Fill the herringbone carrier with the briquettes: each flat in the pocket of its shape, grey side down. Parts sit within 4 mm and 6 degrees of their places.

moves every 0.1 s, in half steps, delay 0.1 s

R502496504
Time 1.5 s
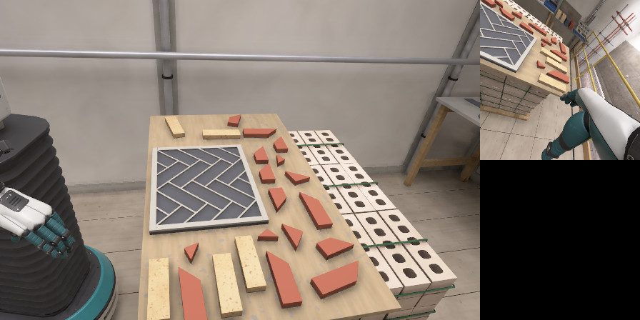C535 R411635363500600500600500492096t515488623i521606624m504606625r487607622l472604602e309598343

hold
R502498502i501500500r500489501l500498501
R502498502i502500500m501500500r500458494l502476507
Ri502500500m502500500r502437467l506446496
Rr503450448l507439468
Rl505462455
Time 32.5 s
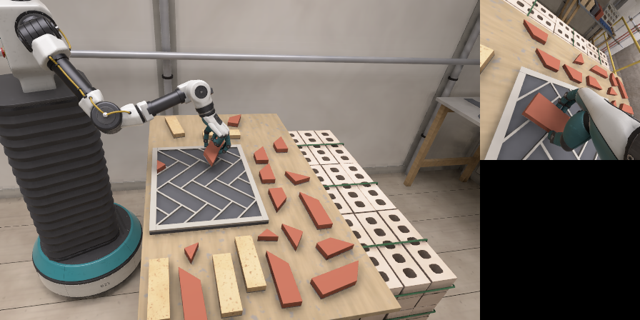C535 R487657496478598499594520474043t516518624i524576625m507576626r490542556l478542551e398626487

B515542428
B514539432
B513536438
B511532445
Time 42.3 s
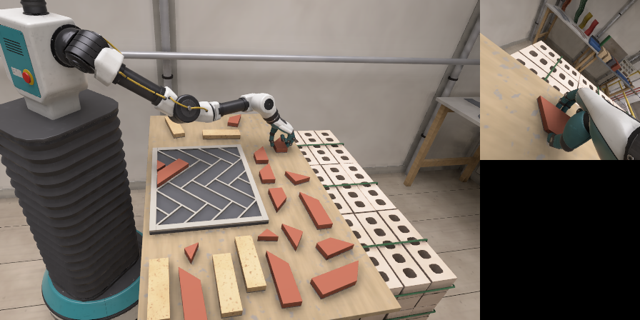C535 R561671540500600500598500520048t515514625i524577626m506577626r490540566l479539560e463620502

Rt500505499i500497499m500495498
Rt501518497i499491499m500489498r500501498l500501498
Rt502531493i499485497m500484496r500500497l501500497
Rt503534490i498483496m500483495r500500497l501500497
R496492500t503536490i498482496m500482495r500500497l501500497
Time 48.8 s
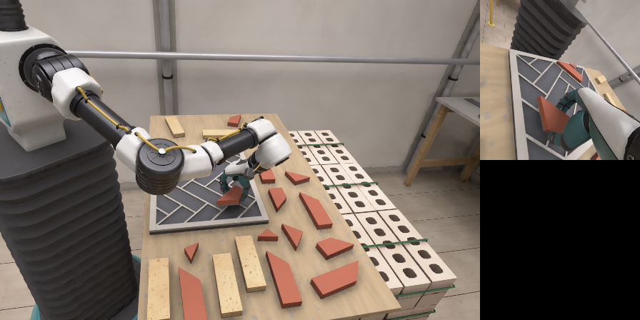C535 R512658436500600500416500554043t516516625i523575625m506575625r490543556l478542551e467599390

B494493494
hold
hold
hold
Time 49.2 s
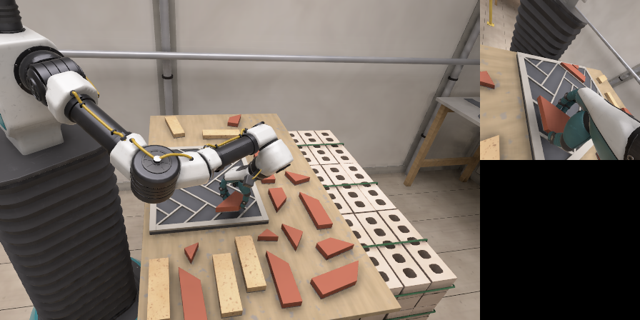C535 R512658431500600500416500555043t516516625i523575625m506575625r490543556l478542551e466600384

hold
hold
hold
Ri499483496m499481493
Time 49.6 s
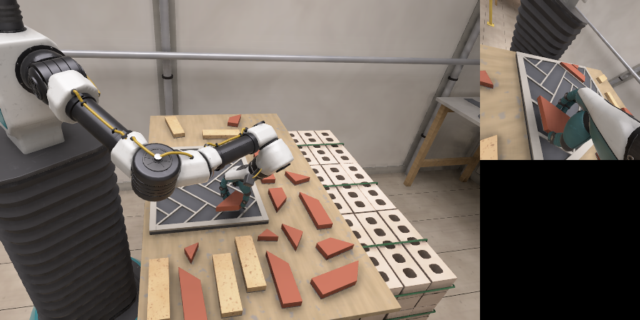C535 R513659431500600500416500555043t516516625i523575625m506575625r490543556l478542551e466600384

hold
hold
hold
R494508502
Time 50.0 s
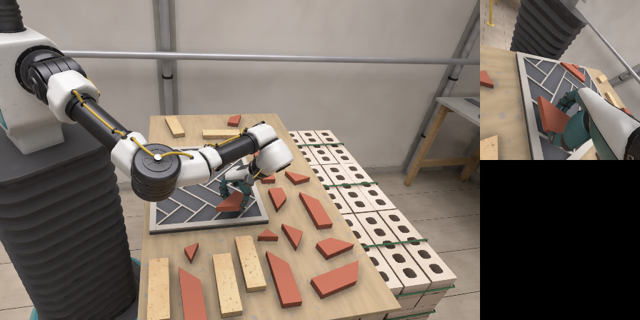C535 R513658432500600500416500555043t516516625i524575625m506574625r490543556l478542551e466600384

R490518503502498498500
R490524505
R494522504
R496518502
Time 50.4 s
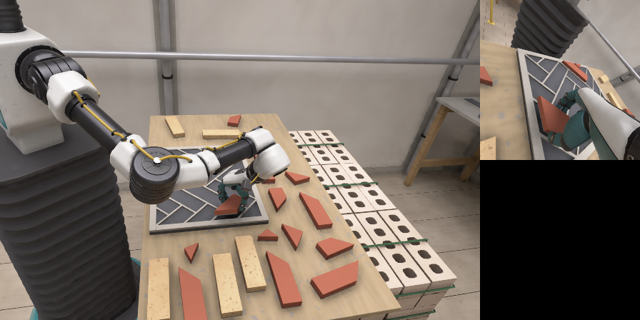C535 R511664432500600501416500554043t516516625i524575625m506574625r490543556l478542551e465603384

R498510502
hold
R498498502
hold
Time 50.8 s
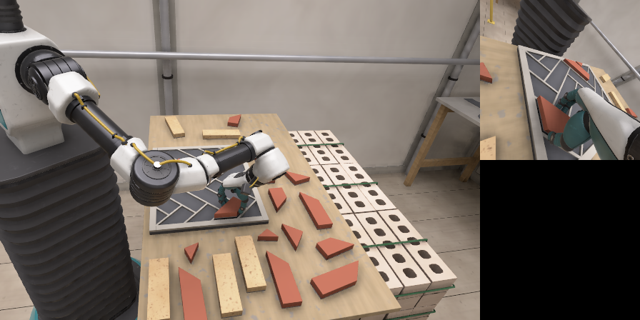C535 R511666432500600501416500554043t516516625i524575625m506574625r490543556l478542551e465605385

hold
R498498500
R498502500
R496506500
R496506500
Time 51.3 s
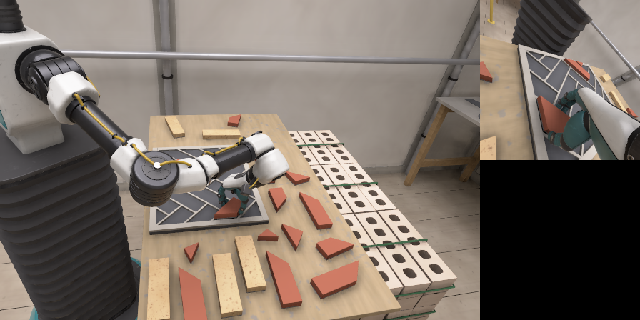C535 R511667432500600501416500554043t516516625i524575625m506574625r490543556l478542551e465606385

R498502500
R498500502
hold
hold
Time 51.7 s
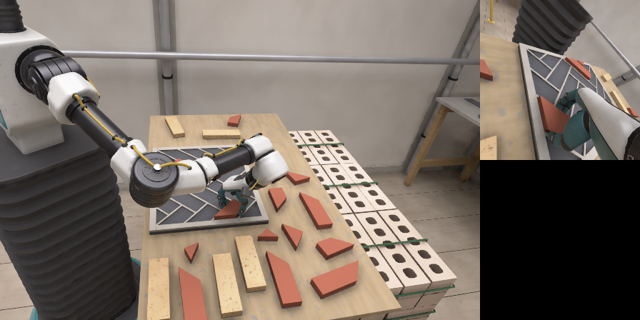C535 R511668432500600501416500554043t516516625i524575625m506574625r490543556l478542551e464607386

hold
Rt501519497i499491499m500490498
R498492500t501500500i500499500m500499500
R498480500t500498500i500502500m500502500
R498468504t500496500i500504500m500504500
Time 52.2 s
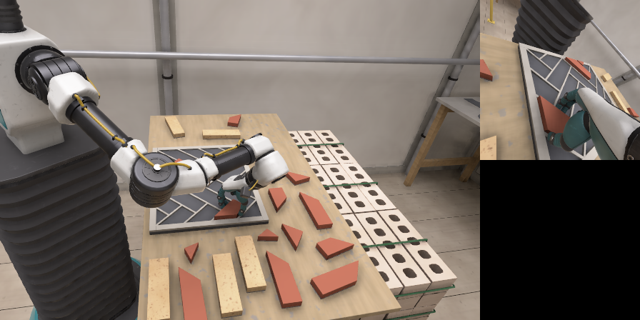C535 R511668432500600501416500554046t516514625i524575626m506575626r490543556l478542551e464606386

R495454518500502500500t499492499i500510499m500510499r500499502l500499501
R491448535500506502500t499487500i500515500m500515500r500496504l501497503
R489458563500514500500t500490500r500499505l500499504
R487472591500518500500t500495500i500506500r500499503l500499503
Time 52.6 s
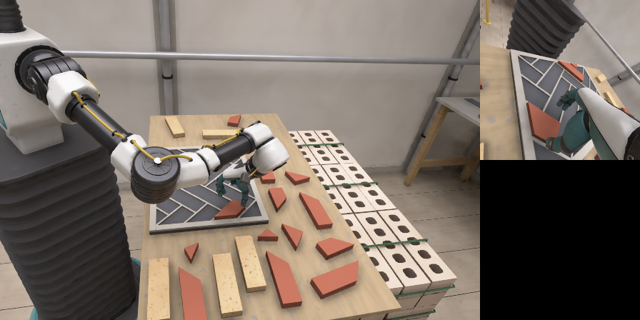C535 R510658439500600501419500558073t515502625i524590626m506590626r490540559l478540553e466603385

R486486607500520500500t500500499r500501505l501499506
R486492611500522500500t500501500
R486496611500522500500
R485498613500522500500r500500502
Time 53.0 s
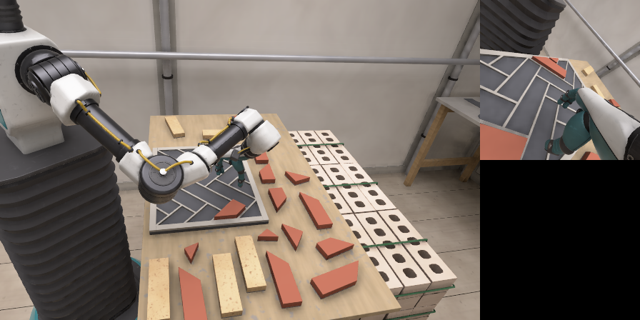C535 R508656462500600501429500570074t515502624i524592625m506592626r490541564l479539559e466617399

R485498613500522500500
R484496611500522498500r500499501
R484496611500522498500r500499501
R486498609500522500500
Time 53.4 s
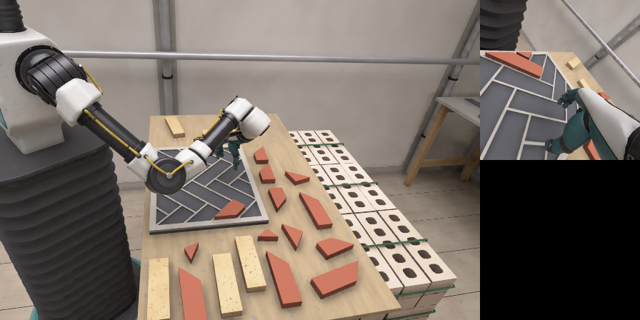C535 R505656486500600500441500581074t515502625i524592625m506592626r490541566l479539559e462629421

R486498609500522500500
R484496611500522498500
R484496611500522498500
R484496611500522498500
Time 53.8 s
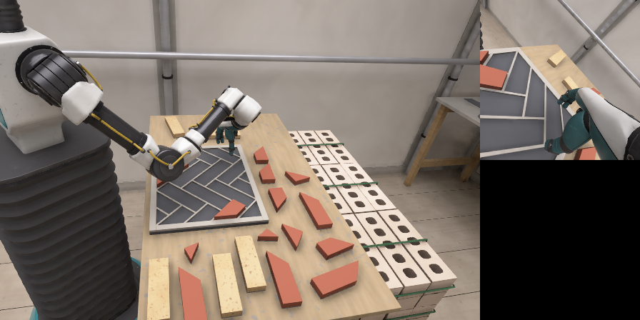C535 R502657509499600500455500589074t515502625i524592625m506592626r490540566l479539559e456634445

R484496609500522498500
R486498609500522498500
R486500611500522500500
R484504607500520498500
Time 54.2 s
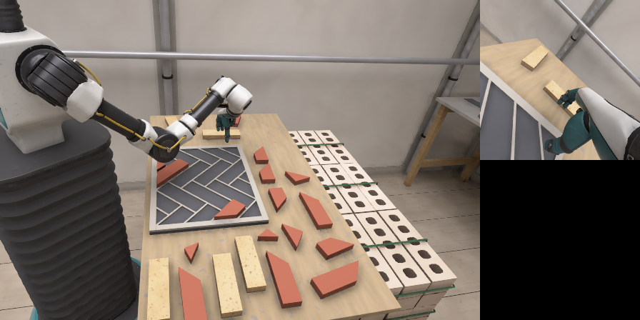C535 R499657533499600499470500595074t515502625i524592625m506592626r490540566l479539559e449630466

R484512601500520498500
R487520591502518498500
R491520570502514498500
R495516546500510498500
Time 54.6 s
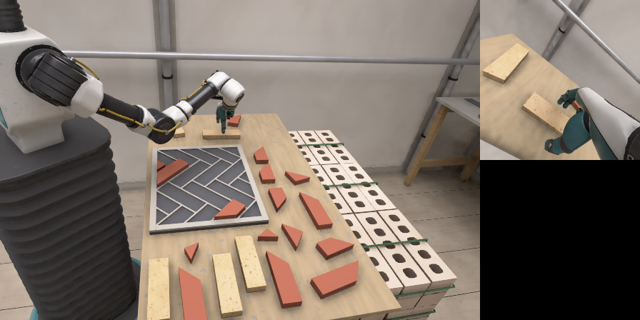C535 R496660552499600500482500598074t515502625i524592625m506592626r490540566l479539559e444624479

R496508522500506498500
R498502506
hold
hold
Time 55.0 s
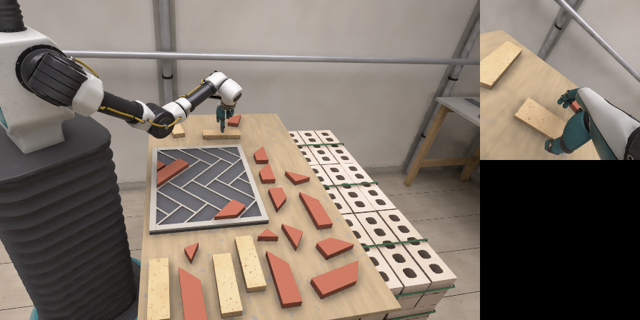C535 R496662555499600499484501599074t515502625i524592625m506592626r490540566l479539559e444622481

hold
hold
R500512500t500504500i500495500m500495500
R500526500
R500532500t500504500i500495500m500495500
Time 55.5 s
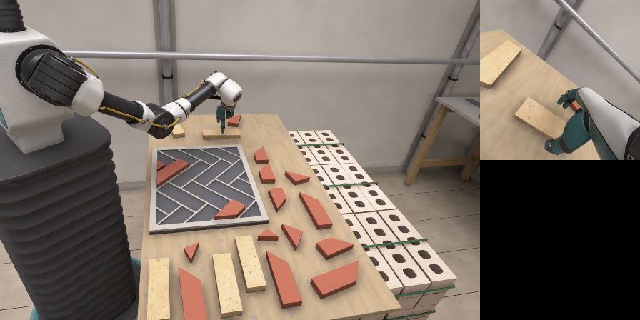C535 R497664555500600500484500599070t515504625i524589625m506589626r490540566l479539559e444622481

R500530500t500504500i500495500m500495500
R498524500t500504500i500495500m500495500
R496514500502502498500t500504500i500495500m500495500
R496506500t500504500i500495500m500495500
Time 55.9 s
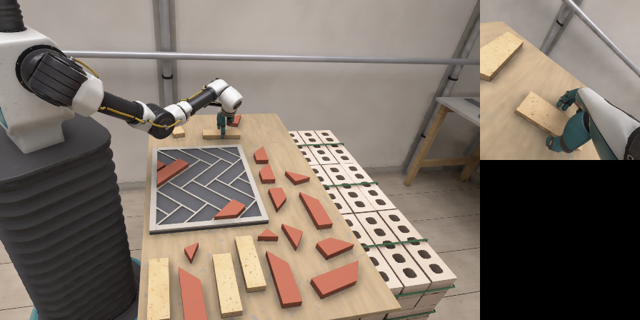C535 R497670555500600500484500599059t515509625i524583625m506583626r490540566l479539559e444623480

Rt500504500i500495500m500495500
Rt500504500i500495500m500495500
Rt500504500i500495500m500495500
Rt500504500i499500500m500499500
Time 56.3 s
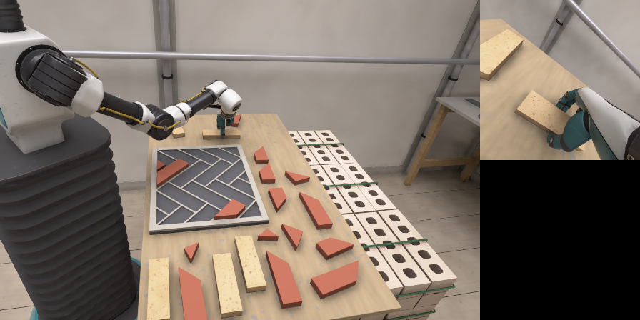C535 R497671556500600500485500599049t515513625i524577625m506577626r490540566l479539559e444623480

Rt500504500
Rt500512498i499493499m500493498r500500499l500500499
Rt501524495i499486498m500486496r500500497l500500498
Rt502533491i499480496m499481494l501500497
Rr500500497
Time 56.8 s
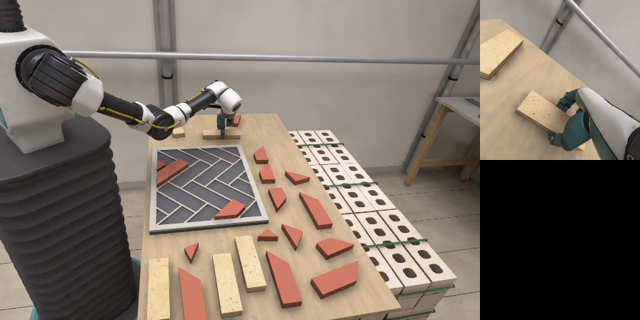C535 R497671555500600500485500599044t515517624i524576625m506576625r490540564l479539558e444623480

R496494498t503534491i498480496m499481494r500500497l501501497
R498480498t503534490r500500497
R498464498i498481496r500500497l500500498
R498446498500506500500r500500497l500500498
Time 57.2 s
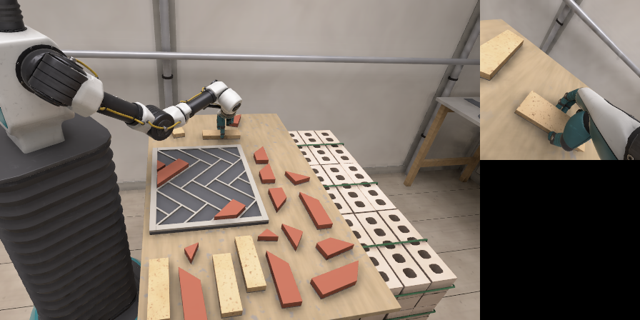C535 R497670555500600500485500599043t515516625i523575626m506575625r490540561l479540555e444623480

R495440492498512500500
R493446483496524500500
R496462478496532500500r500501498l500501499
R496474474496538500500
